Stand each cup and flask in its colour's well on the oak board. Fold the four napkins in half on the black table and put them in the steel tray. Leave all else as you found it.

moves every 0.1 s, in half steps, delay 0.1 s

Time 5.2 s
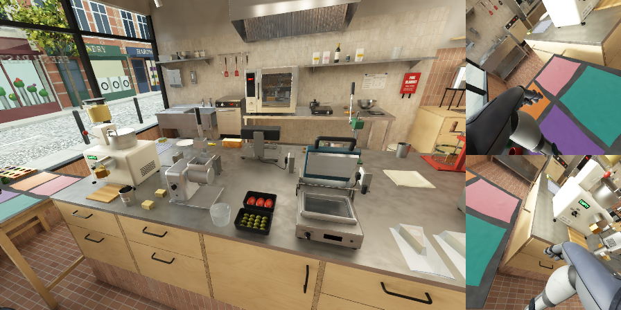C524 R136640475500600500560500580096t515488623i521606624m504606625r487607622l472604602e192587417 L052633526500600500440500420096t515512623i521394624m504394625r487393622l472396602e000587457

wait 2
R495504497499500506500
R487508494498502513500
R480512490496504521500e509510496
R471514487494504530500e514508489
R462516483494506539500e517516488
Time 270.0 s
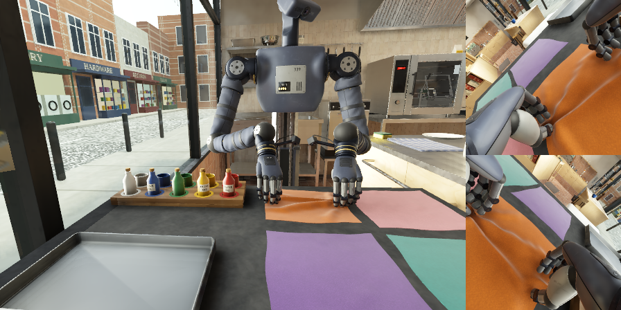C514 R531577424500600498502498400029t514515625i521556625m504561625r488556622l472558609e483548512 L577577415499600497536503593008t516469624i521446625m504447625r488452622l473450609e634551499

Rt501508499i500501500m500501500r500505500l500505500
Rt501513499i500499500m500499500r500498500l500498500 Li500501500r500501500
Rt501517498i500497499 Li500502500
Lt500501500l500501500
Rt501508500i500502501m500500501r500505500l501505500
Rt501509499i500500501m500499500r500498500l500498500 Lm500501500
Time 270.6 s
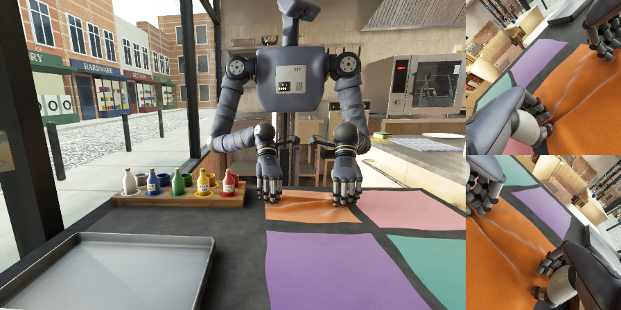C514 R531577423500600498502498400021t514520624i521553624m504560625r488554622l472556609e483548512 L577577415499600497536503593007t516469624i521446625m504448625r488453622l473451609e634551499

Rt501506500i500503501m499500500r500505500l500504500
R498508496t501512500i500507500m500502500r500505500l500503500 Lt499500500
Rt501515499r500506499l501506500
Rt501517499r500504500l500505500
Rt501518498r500502500
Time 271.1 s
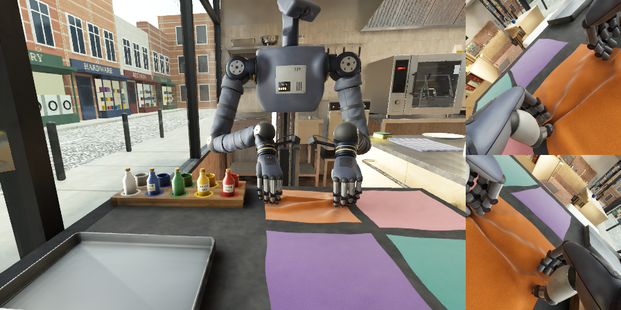C514 R531577423500600498502498400024t514522626i521561625m504562625r487561621l473563609e483548512 L577578415499600497536503593007t515469624i521447625m504449625r488453622l473451609e634551499

R500502497500500500500t502518497 L500502497
Rt502517496
Rt501504498
Rt499494501
Rt499492502
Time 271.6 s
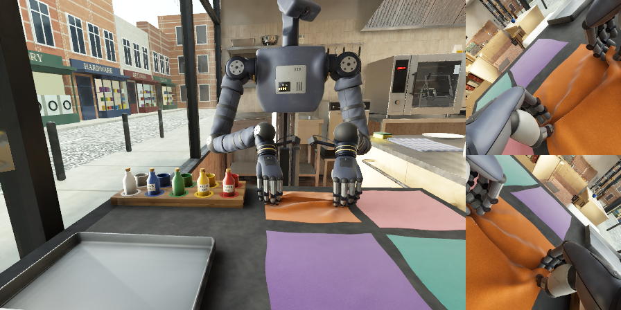C514 R531577423500600498502498400008t516539623i521562625m504562626r487563622l472565609e483548512 L577577414499600497536503593007t515470624i521447625m504449625r488453622l473451609e634551499

Rt499494501
hold
hold
hold
Rt500504500i500496500m500495499r500495500l500494500 Lt500496499i500502499m500501500
Rm500495499 Lt501491498i500505498m500502499
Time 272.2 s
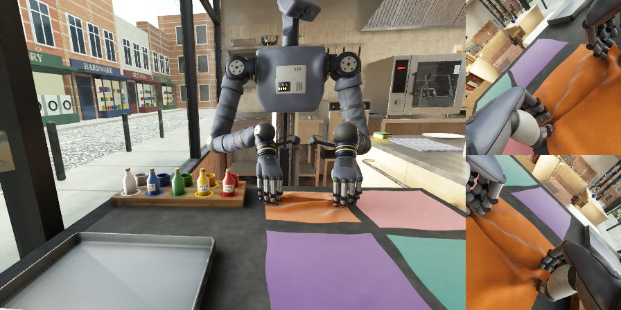C514 R531577423500600497502497400013t515533624i521561625m504561625r487562622l472564609e483548512 L577577414499600497536503593007t515470624i521447625m504449625r488453622l473451609e634551499

Ri500496500m500495500r500494500l501494500 Lt501490498
Rt500503500i500495500m500496500r500494500l501494500 Li500504499m500502499
Rt500503500m500496500r500494500l500494500 Lm500502500
Rt500504500i500495500m500495500r500494500l500494500 Lt501494499i500504499
Rt500505500i500495500m500495500r500494500l500494500 Lm500502500
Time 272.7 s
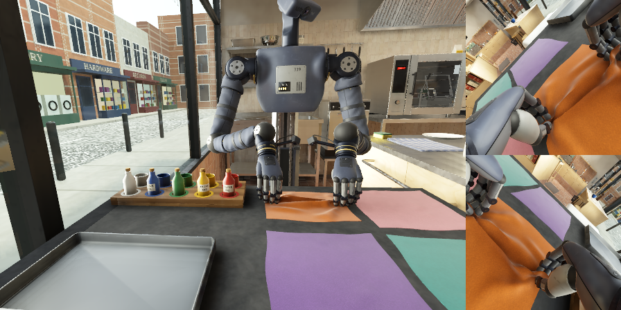C514 R531577423500600497502497400003t515536625i521555626m504554626r487552622l472553610e483548512 L577578414499600497536503593000t515465623i521450624m504451624r488453622l473451609e634551499

Rt500506500i500494500m500495500r500495499 Lt501493498m500503499
Rt500502499i500493498m500494499 Li499504499
Rt500507498i500495498m500497498 Li499505499
Rt501513497i499494498m500496498r500499500
Rt501518495i499494498m500496498 Lt500492498
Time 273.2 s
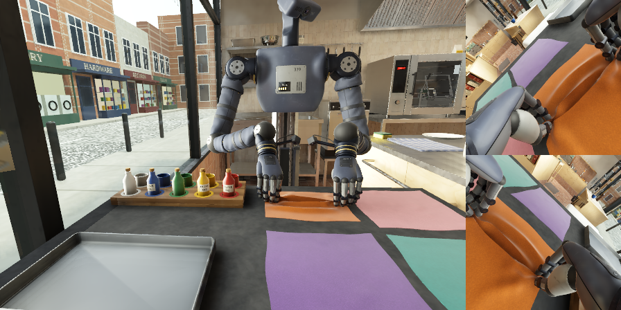C514 R531577423500600497502497400000t514535626i521549625m504552626r487547621l472549610e483548512 L577577414499600497536503593000t515465623i521451625m504452624r488453622l473451609e634551499

Lm500503499
hold
Rt502516495 Li500505498
Lm501503499
Lt500491498
R498502499 L500502500
R498500499 L500498500
R498498499 L498496499t500491497i499506498m500504499
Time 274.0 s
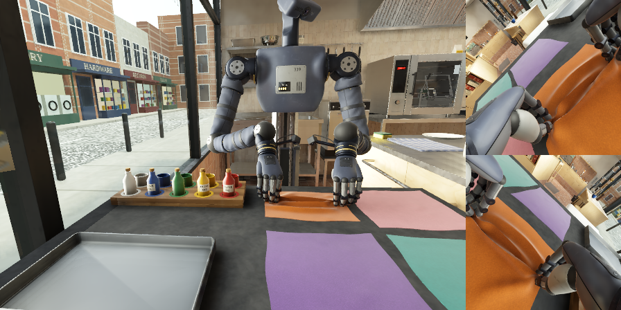C514 R531577423500600498502498400000t514536626i521550626m503552626r487547621l472549610e483548512 L577577415499600497536503593000t516464624i521451625m504452625r488453622l473451609e634551499

R498494499 L498494499
R500490500 L500490500
R500486500 L500486500t500491497i499507497
R500484500 L500484500
R500486500 L500484500
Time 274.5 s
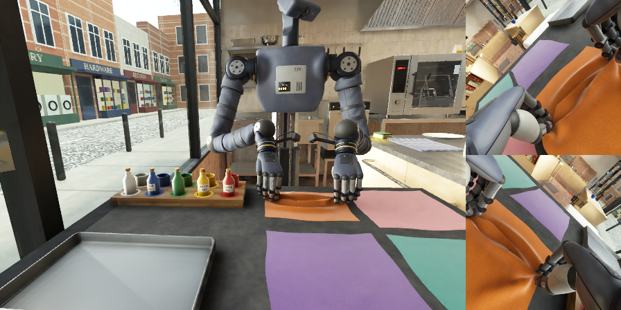C514 R531574423500600497502497400000t514536626i521550626m503552626r487547621l472549610e483548511 L577574414499600497536503593000t516464624i521451625m504454626r488453622l473451609e634551498

R500486500 L500484500
R500482500 L500482500
R502482501 L500482500
R502484501 L500484500
R500488500 L500488500
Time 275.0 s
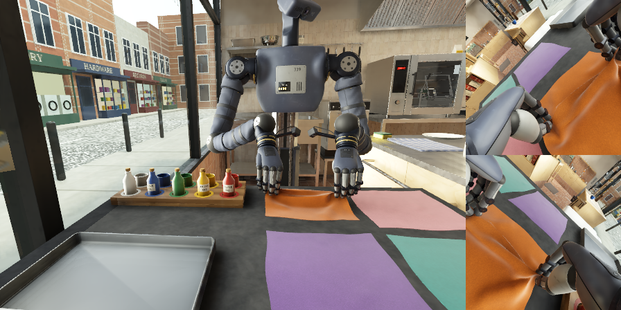C514 R531569423500600498502498400000t514536626i521550626m503552626r487547621l472549610e483548509 L577570414499600497536503593000t516464624i520451625m504454626r488453622l473451609e634551496

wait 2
L500500500
hold
R500496500 L500496500
R500490500 L500490500
R500484500 L500484500
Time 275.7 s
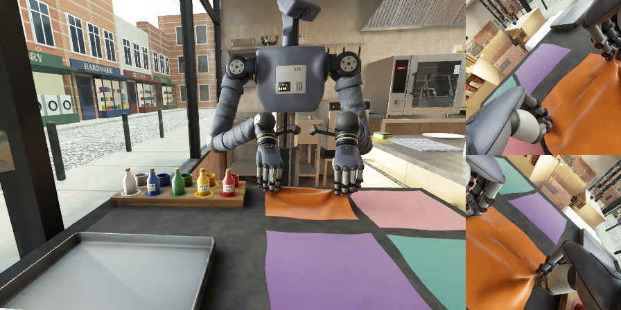C514 R531568423500600498502498400000t514536626i521550626m503552626r487547621l472549610e483547509 L577568414499600497536503593000t516464624i520451625m504454626r488453622l473451609e634551496

R500480500 L500478500
R500476500 L500476500
R500474500 L500474500
R500474500 L500474500
R500476500 L500474500
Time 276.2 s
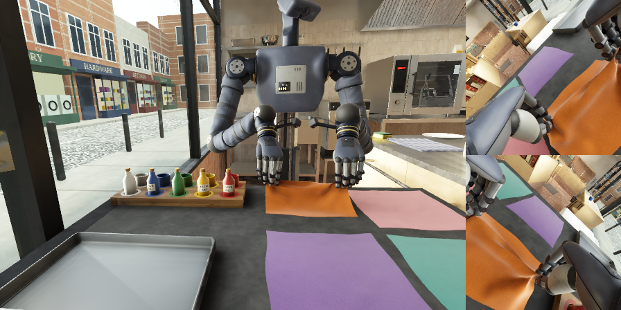C514 R531561423500600497502497400000t514536626i521550626m503552626r487547621l472549610e484547506 L577561414499600497536503593000t516464624i520451625m504454626r488453622l473451609e633550493

R500476500 L500474500
R500474500 L500474500
R502474501 L500476500
R502474501 L502476501
R500476500 L500474500
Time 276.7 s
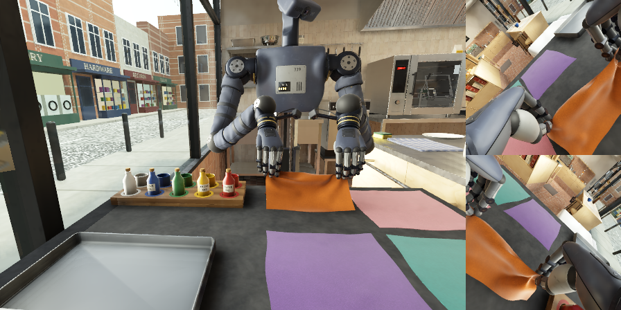C514 R531554423500600497502497400000t514536626i521550626m503552626r487547621l472549610e485546502 L577555414499600497536503593000t516464624i520451625m504454626r488453622l473451609e632549489

R500476500 L500474500
R500476500 L500476500
R500476500 L500476500e508492481
R500480500 L500480500e515488478
R500486500 L501486498e516490482
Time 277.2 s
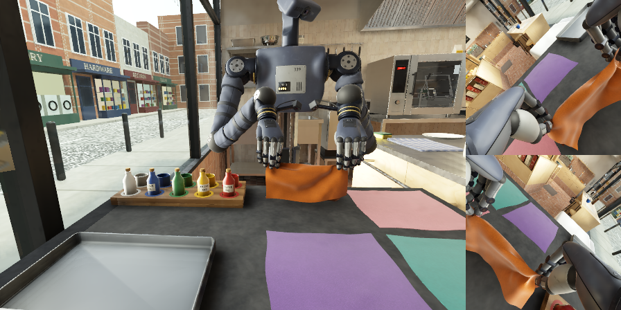C514 R531548423500600497502497400000t514536626i521550626m503552626r487547621l472549610e485544499 L577548414499600497536503593000t516464624i520451625m504454626r488453622l473451609e633547484

R500492500 L500490500e513494487
R500496500
hold
L500500500
hold
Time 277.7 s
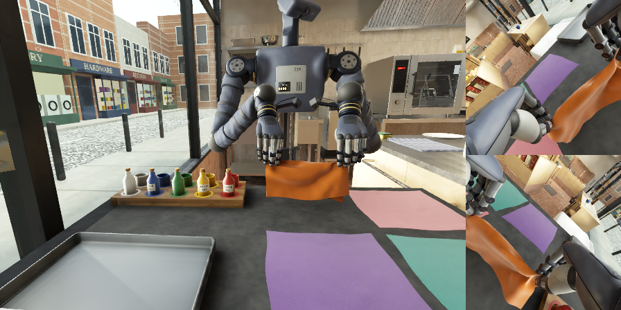C514 R531547423500600497502497400000t514536626i521550626m503552626r487547621l472549610e486544498 L577547414499600497536503593000t516464624i520451625m504454626r488453622l473451609e634546483

hold
hold
hold
hold
hold
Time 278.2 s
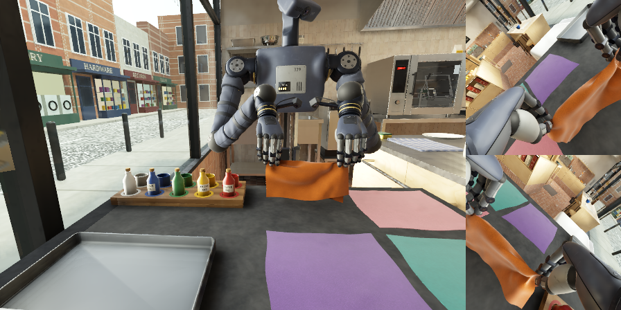C514 R531547423500600498502498400000t514536626i521550626m503552626r487547621l472549610e486544498 L577547414499600497536503593000t516464624i520451625m504454626r488453622l473451609e634546483

hold
hold
hold
hold
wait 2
R501498506 L502500507
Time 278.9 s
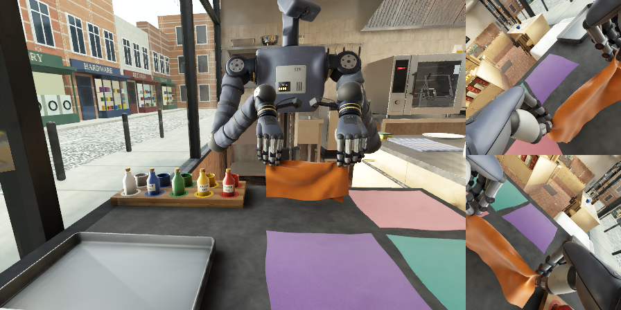C514 R531547423500600498502498400000t514536626i521550626m503552626r487547621l472549610e486544498 L577547414499600497536503593000t516464624i520451625m504454626r488453622l473451609e634546483

R502498514 L503498515
R504498521 L504496521
R504496527 L504496527
R505496532 L506496531
R507496533 L507496533
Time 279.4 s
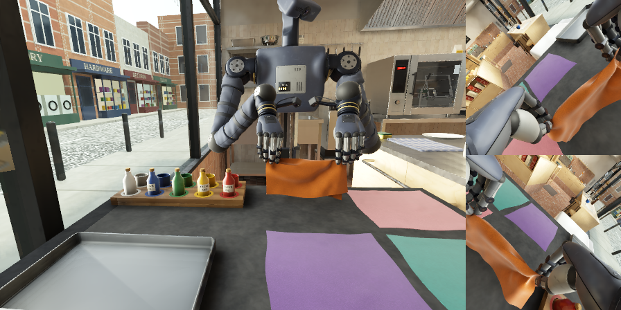C514 R532546429500600497502497400000t514536626i521550626m503552626r487547621l472549610e485545501 L579546420499600497536503593000t516464624i520451625m504454626r488453622l473451609e636547486

R507494533 L507496533
R505496535e493502512 L507496533
R505496535 L507496533
R505498529 L505498529
R503508512501498498500 L503506512
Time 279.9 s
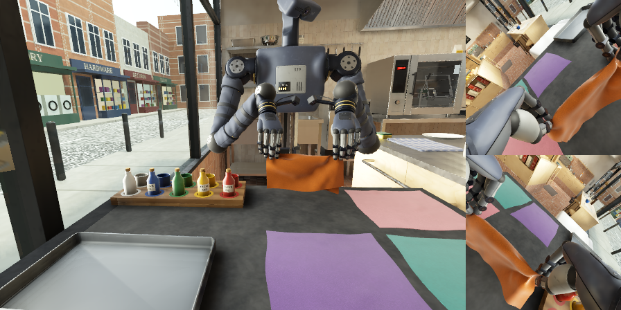C514 R533545438500600497502497400000t514536626i521550626m503552626r487547621l472549610e484547505 L580545429499600497536503593000t516464624i520451625m504454626r488453622l473451609e638549491

R499516494 L501516496
R497518485 L497520485
R495520481 L495520481
R496518479 L496518479
R496518479 L498516480
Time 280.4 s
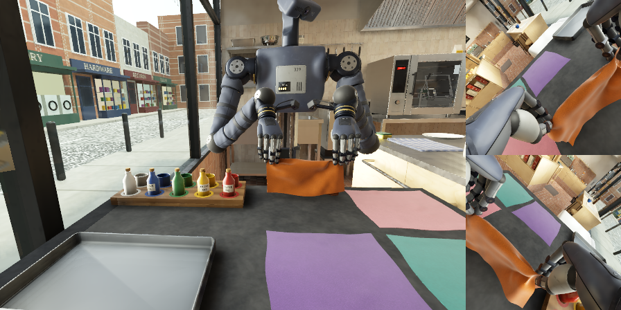C514 R533550435500600498502498400000t514536626i521550626m503552626r487547621l472549610e483547506 L580550426499600498536503593000t516464624i520451625m504454626r488453622l473451609e638549492

R496518479 L496516479
R496518479 L495518478
R496518476 L496520476
R496518476 L496520476
R495520478 L496520476
